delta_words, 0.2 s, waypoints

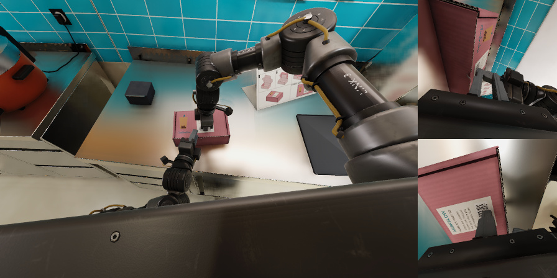R -16 565 385, -5 100 0, 7 0 -100, 0. L -57 535 331, 21 23 95, -2 -97 24, 20. Base. Camera 654, 0 86 50, 100 0 0

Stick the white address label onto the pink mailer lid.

R down 5 away 1 tipaway 0 L left 1 down 1 away 2 tipaway 0
